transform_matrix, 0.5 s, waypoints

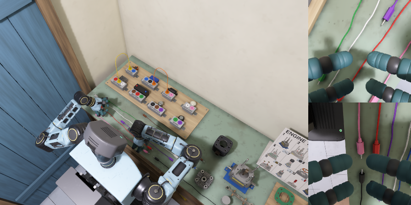R 284 38 92, 0 -7 -100, 100 2 0, 13, tips 19 -15 109, 19 14 109, -19 15 109, -19 -15 109. L 327 383 104, 44 -27 -86, -82 -50 -26, 13, tips 19 15 109, 19 -15 109, -19 -14 109, -19 15 109. Base. Camera -43 -369 1408, 39 35 -85, 63 -77 -3
right matrix: -0.024 1.000 0.000 0.284 0.997 0.024 -0.068 0.038 -0.068 -0.002 -0.998 0.092; gripper: 0.013; thumb: 0.019 -0.015 0.109; index: 0.019 0.014 0.109; middle: -0.019 0.015 0.109; ring: -0.019 -0.015 0.109
left matrix: 0.362 -0.824 0.436 0.327 -0.819 -0.504 -0.273 0.383 0.445 -0.258 -0.858 0.104; gripper: 0.013; thumb: 0.019 0.015 0.109; index: 0.019 -0.015 0.109; middle: -0.019 -0.014 0.109; ring: -0.019 0.015 0.109
base: 0.000 0.000 0.000

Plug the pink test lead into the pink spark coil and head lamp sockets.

right matrix: -0.041 0.999 0.001 0.284 0.998 0.041 -0.043 0.073 -0.043 -0.001 -0.999 0.059; thumb: 0.019 -0.014 0.109; middle: -0.019 0.015 0.110
left matrix: 0.088 -0.994 0.066 0.285 -0.996 -0.089 -0.011 0.412 0.017 -0.065 -0.998 0.061
